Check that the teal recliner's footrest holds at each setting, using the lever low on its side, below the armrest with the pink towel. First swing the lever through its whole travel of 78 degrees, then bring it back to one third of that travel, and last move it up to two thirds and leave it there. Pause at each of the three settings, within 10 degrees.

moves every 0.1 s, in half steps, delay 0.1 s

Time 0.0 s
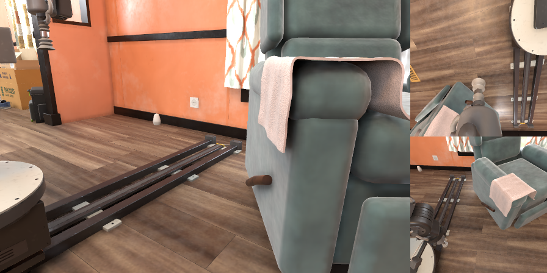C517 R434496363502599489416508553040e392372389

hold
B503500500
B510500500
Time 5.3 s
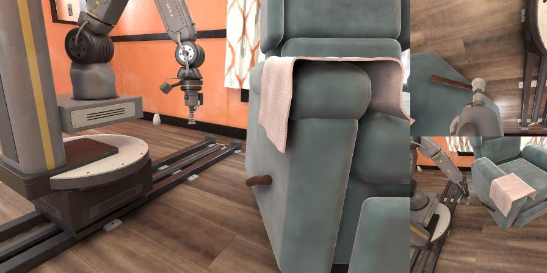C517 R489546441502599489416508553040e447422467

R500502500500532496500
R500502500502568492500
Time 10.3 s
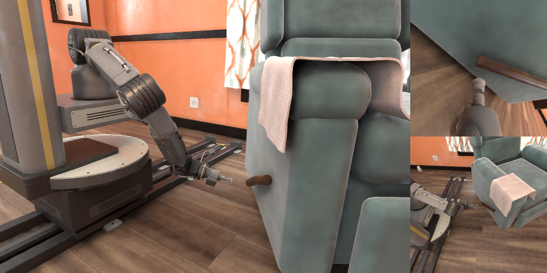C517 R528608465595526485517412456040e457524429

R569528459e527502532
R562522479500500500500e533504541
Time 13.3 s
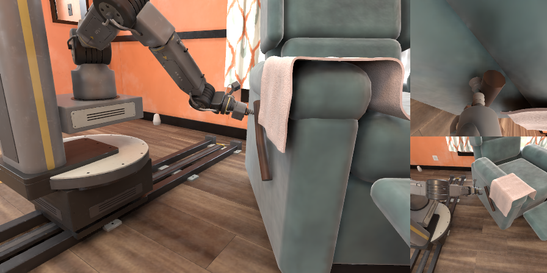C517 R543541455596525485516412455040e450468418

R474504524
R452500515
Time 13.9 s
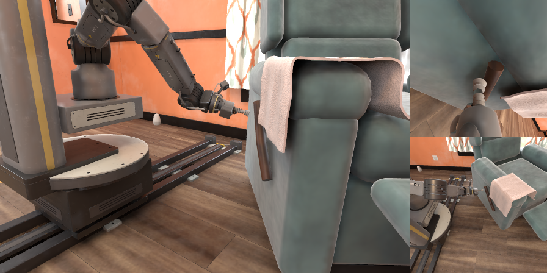C517 R533541456595526485517412456040e447465417

hold
hold
R500500500
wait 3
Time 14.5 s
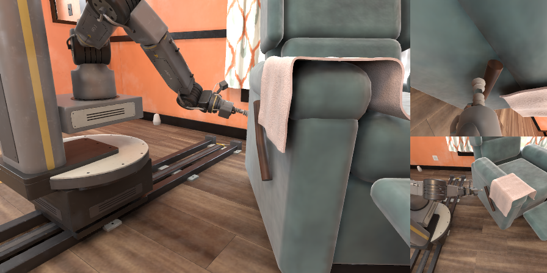C517 R533541456595526485517412456040e447465417

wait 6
R492492474
R489486446
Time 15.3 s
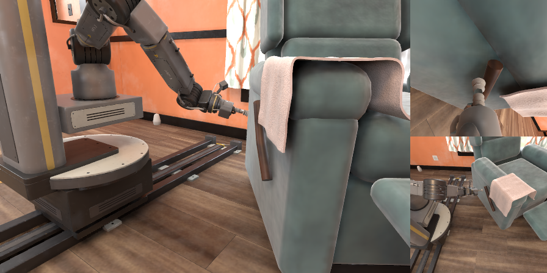C517 R533540454595526485517412456040e445464416

R497486432
R511488430
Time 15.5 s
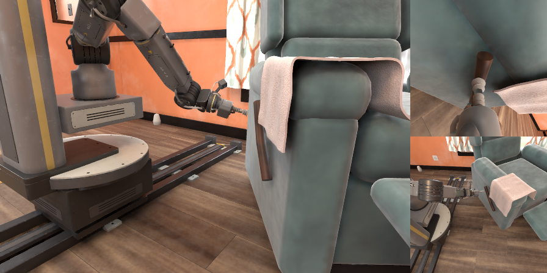C517 R532538446595526485517412456040e441462414

R531498444
R547510463
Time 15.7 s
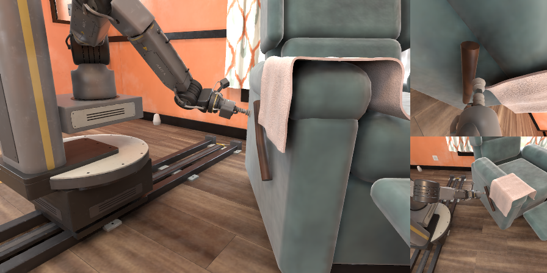C517 R535538440595526485517412456040e439461413

R548514479e518528498
R540514495
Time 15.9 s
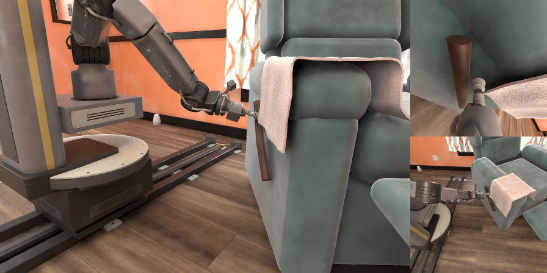C517 R542540437595526485517412456040e441465413

R524514514
R509516534
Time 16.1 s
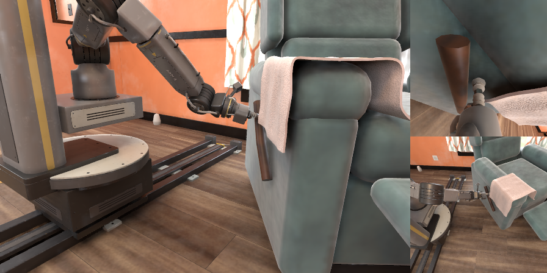C517 R544541439595526485517412456040e444467414

R503524554
R501536572
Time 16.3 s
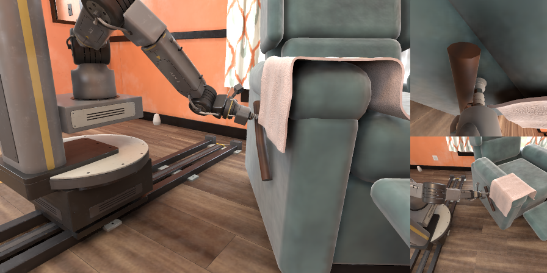C517 R544544443595526484517412456040e447469415

R501544582
R499554580
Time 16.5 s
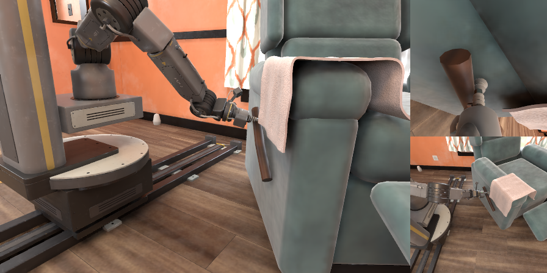C517 R545548451595526485517412456040e452473417

R499564576
R499572572
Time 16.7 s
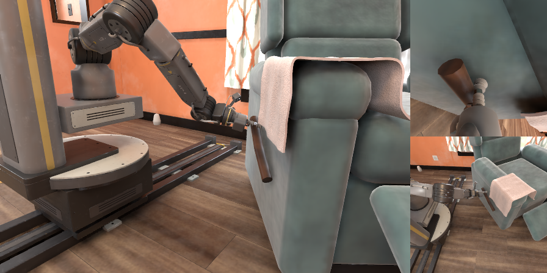C517 R545554458595526485517412456040e457479420

R499578564
R499584554
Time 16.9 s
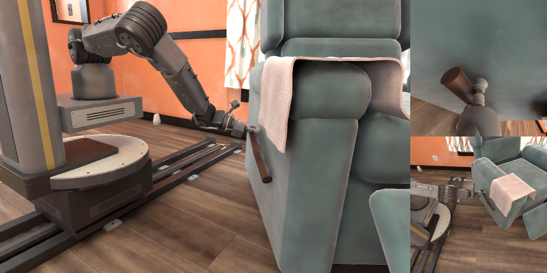C517 R545564466595526485517412456040e461486424

R497580536
R496570522e512564518
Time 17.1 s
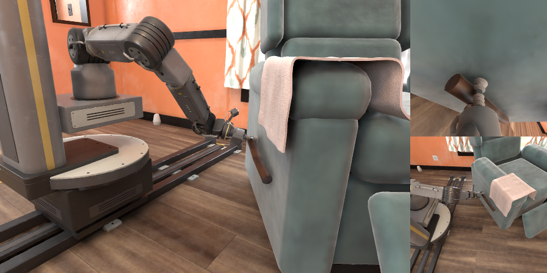C517 R545570468595526485517412456040e464494427

R496552512
R496534508
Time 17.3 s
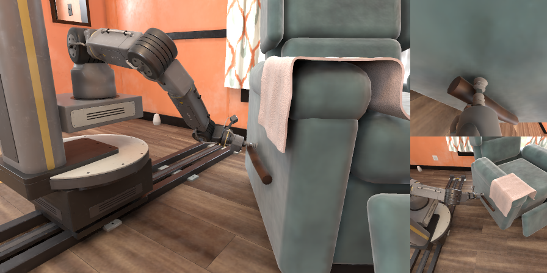C517 R545576469595526485517412456040e465499428

R492506506
R486484504
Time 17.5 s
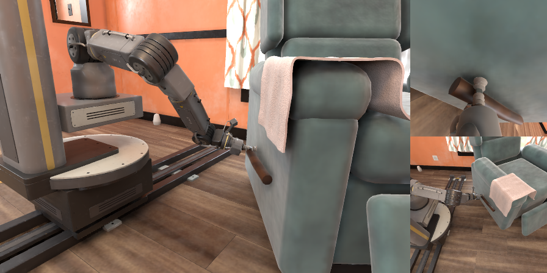C517 R544577470595526485517412456040e465499428

R470474504
R454474507
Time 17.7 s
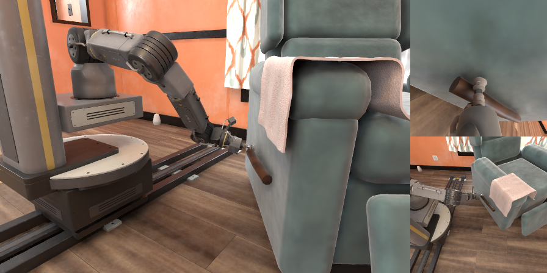C517 R541574470595526485517412456040e464497427

R454484507
R464496505
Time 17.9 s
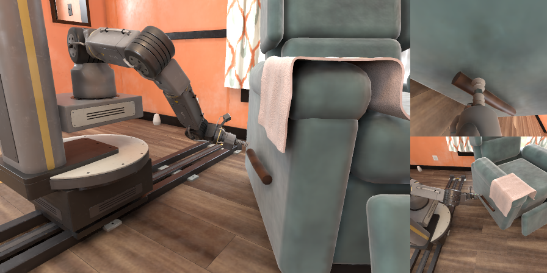C517 R536572471595526485517412456040e463495425

R480500502
hold
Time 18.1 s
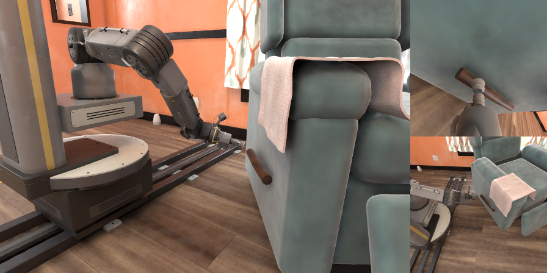C517 R533572472595526485517412456040e462495424

R500500500
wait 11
R494526500
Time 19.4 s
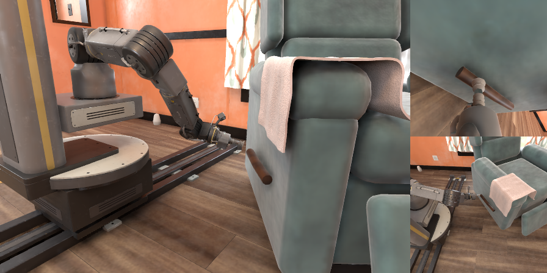C517 R533572472595526485517412456040e462495424

R490552500
R500564500
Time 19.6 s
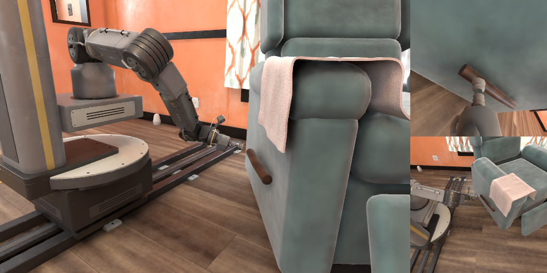C517 R532578472595526485517412456040e463499425

R514568496
R534556493
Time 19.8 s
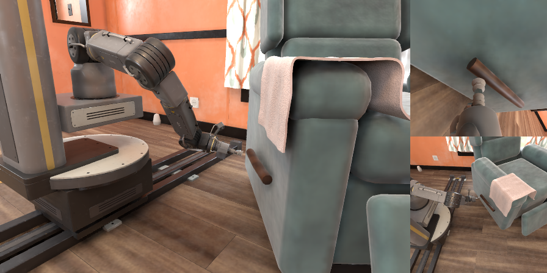C517 R534585471595526485517412456040e464505428

R548538491
R548520493
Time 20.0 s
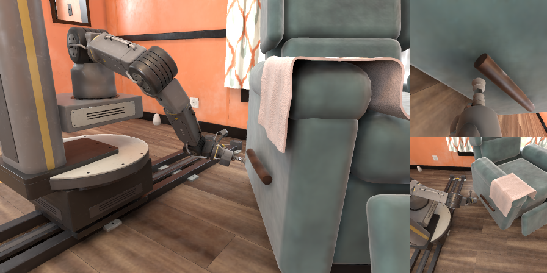C517 R539590470595526485517412456040e465508431

R538504495e506508508
R520482498
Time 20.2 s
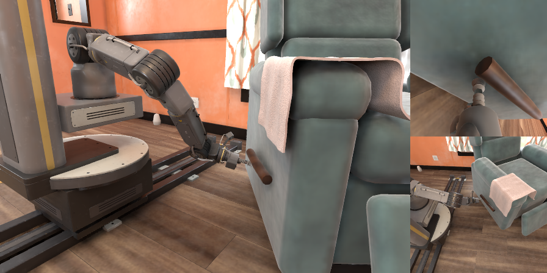C517 R544590470595526485517412456040e466509432

R508460502
R502438502
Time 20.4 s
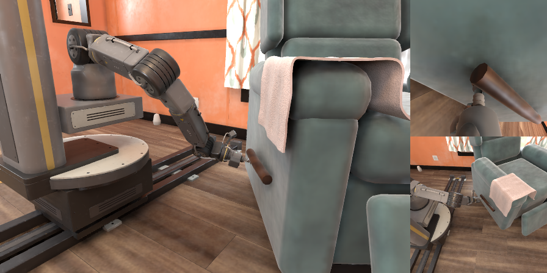C517 R544588470595527485518412456040e466507431

R504414502
R506400496
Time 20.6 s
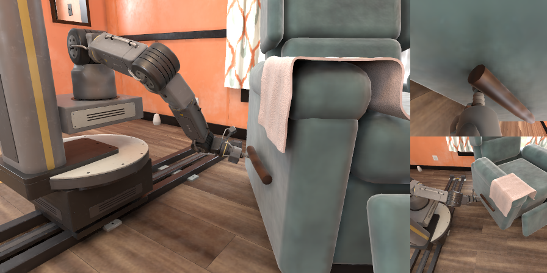C517 R544581470595526485517412456040e465502429

R506400490
R508410486
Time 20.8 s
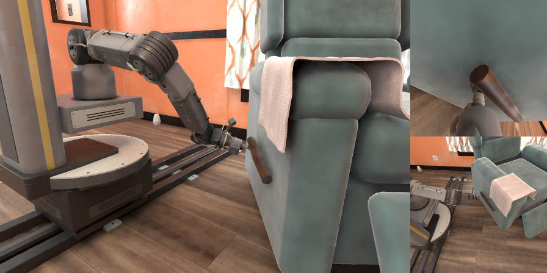C517 R543570469595526485517412455040e464495427

R508422486
R508440488e484456484
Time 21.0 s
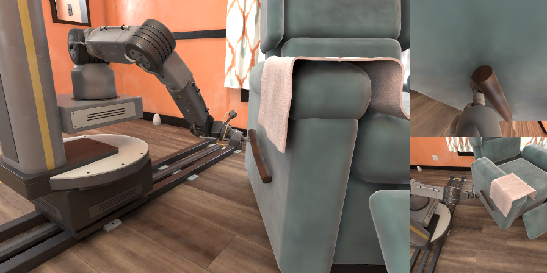C517 R543566468595526485517412455040e463489425

R508454490e490468492
R508466494e496476498
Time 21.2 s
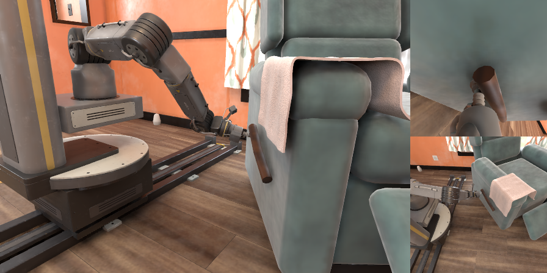C517 R544563467595526485517412455040e462487424

R506478498
R504496506
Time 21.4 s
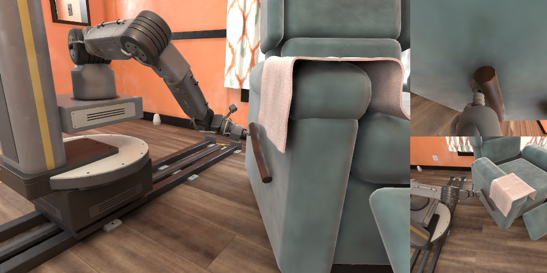C517 R543563467596526485517412455040e461487424

R500512512
R496512512
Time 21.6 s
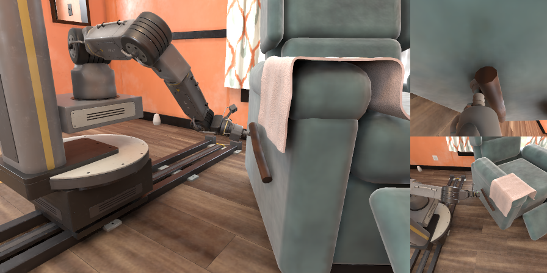C517 R544564468596525485516412456040e462489425

hold
R500502500
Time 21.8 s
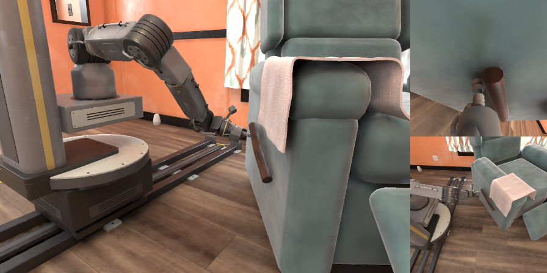C517 R543564469595526485517412456040e463489425

hold
R500500500
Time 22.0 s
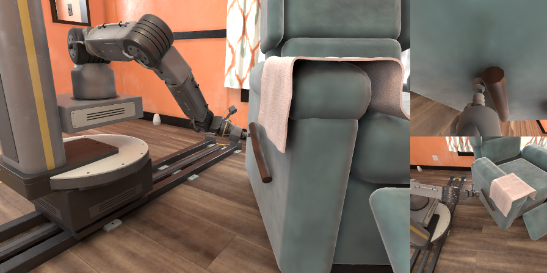C517 R543565469595526485517412456040e463489425

hold
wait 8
R478496504
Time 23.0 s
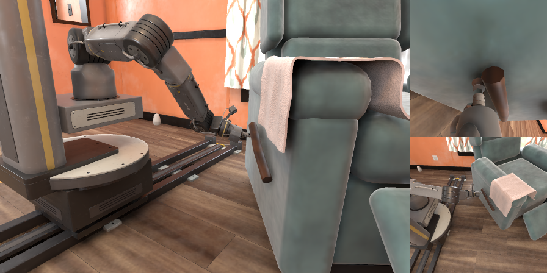C517 R543565469595526485517412456040e463489425

R456490509
R438484511
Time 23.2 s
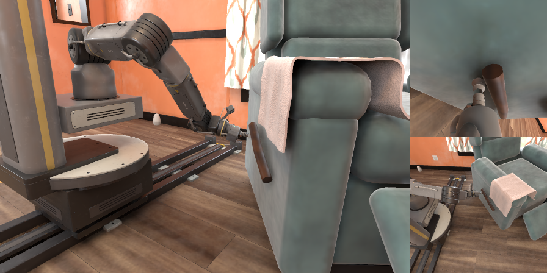C517 R538563470595526485517412456040e462488424

R426482511
R426480511
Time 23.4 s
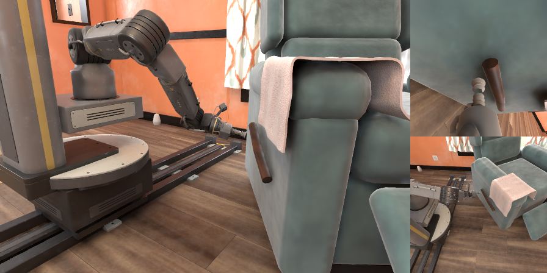C517 R530561471595526485517412456040e460486422

R436482511
R452486507e484498486
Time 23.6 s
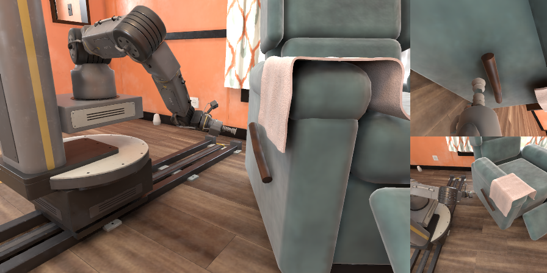C517 R523559472595526485517412456040e458484420

R468490505
R484496502
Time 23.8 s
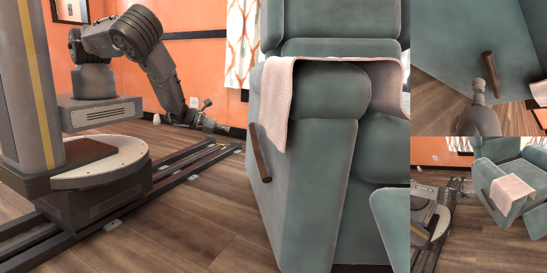C517 R519558473595526485517412456040e456485419

hold
hold
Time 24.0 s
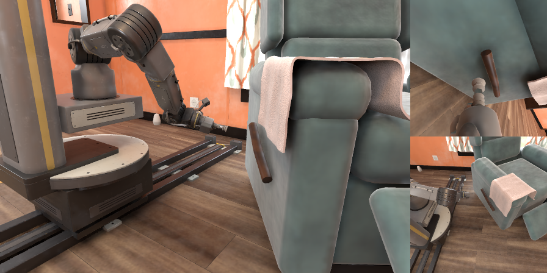C517 R518558473595526485517412456040e456485419

hold
hold
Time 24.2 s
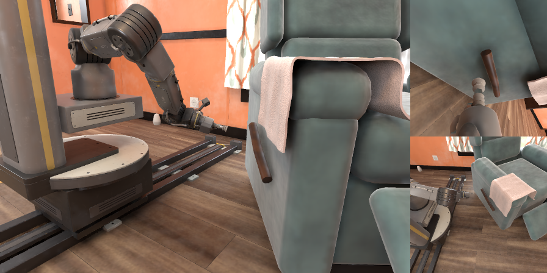C517 R518558473595526485517412456040e456485419

hold
hold
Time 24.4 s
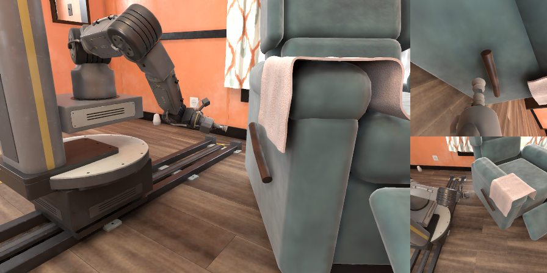C517 R518558473595526485517412456040e456485419

hold
hold
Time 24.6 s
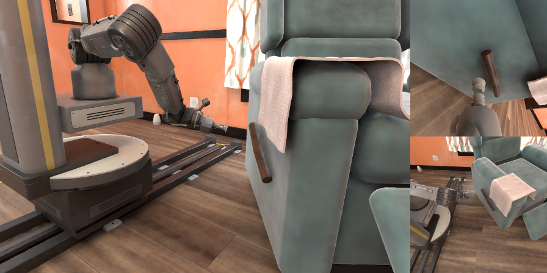C517 R518558473595526485517412456040e456485419

done
